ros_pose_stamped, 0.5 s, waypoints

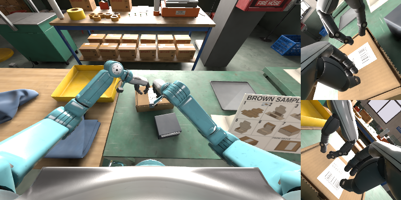R 485 -34 946, 22 6 -97, 94 26 22, 19, tips 16 30 124, 21 63 126, 4 63 126. L 521 45 913, 3 -7 -100, -31 95 -8, 7, tips 15 -36 124, 21 -57 125, 4 -58 125. Base. Head 0 54. Camera 132 1 1378, 58 0 -81, 0 -100 0
right_pose: {position: {x: 0.4846, y: -0.0338, z: 0.9457}, orientation: {x: 0.601, y: 0.792, z: 0.090, w: 0.068}}
right_gripper: {position: 0.0185}
right_thumb: {thumb_x: 0.0156, thumb_y: 0.0296, thumb_z: 0.1244}
right_index: {index_x: 0.0215, index_y: 0.0628, index_z: 0.1258}
right_middle: {middle_x: 0.0044, middle_y: 0.0634, middle_z: 0.1256}
left_pose: {position: {x: 0.5212, y: 0.0445, z: 0.9133}, orientation: {x: -0.155, y: 0.987, z: -0.037, w: 0.008}}
left_gripper: {position: 0.0065}
left_thumb: {thumb_x: 0.0151, thumb_y: -0.0358, thumb_z: 0.1240}
left_index: {index_x: 0.0210, index_y: -0.0571, index_z: 0.1252}
left_middle: {middle_x: 0.0042, middle_y: -0.0576, middle_z: 0.1249}
base: {forward: 0.0000, left: 0.0000, turn_left: 0.000}
head: {pan: 0.002, tilt: 0.950}

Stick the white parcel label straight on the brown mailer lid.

right_pose: {position: {x: 0.5638, y: -0.0209, z: 0.9139}, orientation: {x: 0.604, y: 0.796, z: 0.031, w: 0.023}}
right_gripper: {position: 0.0031}
right_thumb: {thumb_x: 0.0164, thumb_y: 0.0419, thumb_z: 0.1211}
right_index: {index_x: 0.0211, index_y: 0.0536, index_z: 0.1229}
right_middle: {middle_x: 0.0044, middle_y: 0.0578, middle_z: 0.1240}
left_pose: {position: {x: 0.5004, y: 0.0698, z: 0.8852}, orientation: {x: -0.155, y: 0.987, z: -0.036, w: 0.005}}
left_gripper: {position: 0.0067}
left_thumb: {thumb_x: 0.0150, thumb_y: -0.0357, thumb_z: 0.1238}
head: {pan: -0.001, tilt: 0.949}
